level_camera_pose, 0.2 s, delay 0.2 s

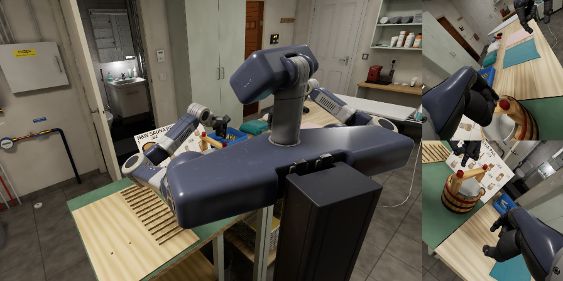R 291 452 1008, 0 100 0, -80 0 60, 19, tips 15 23 125, 15 71 126, 7 43 75, -10 40 66, -21 39 60. L 43 470 977, 19 96 20, -45 27 -85, 0, tips 21 -44 80, 18 -46 124, 6 -44 75, -10 -40 66, -23 -39 60. Base. Camera 1645, -2 45 89, 100 4 0
R573613502500600500420500560019t500500500i500500500m500500500r500500500l500500500 L511617494519596520455527415000t500500500i500500500m500500500r500500500l500500500 B500500500

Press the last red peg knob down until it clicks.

Rr500500499 L511618495519596520455527415000t500499500i500498501
